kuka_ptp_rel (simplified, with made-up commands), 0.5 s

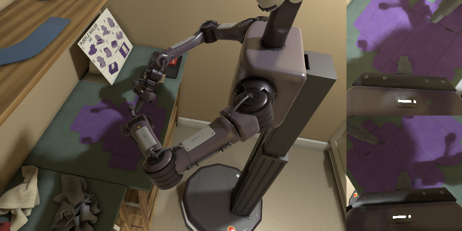R joints 58 37 -83 82 -39 -7 61, 571 -56 860, 30 51 -81, 86 -51 0, 0. L joints 65 44 -98 95 -27 -23 68, 557 93 861, 47 -34 -81, -77 -60 -20, 0. Torso joints 803. Base. Camera 185 756 1823, 15 -64 -75, -96 -27 4

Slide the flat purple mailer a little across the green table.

R: PTP_REL {A1 -2.55, A2 -3.24, A3 -2.87, A4 -6.88, A5 5.06, A6 2.33, A7 -3.36}
R: GRIP(0.4)
L: PTP_REL {A1 -3.86, A2 -3.52, A3 -2.17, A4 -6.79, A5 6.02, A6 1.71, A7 -3.54}
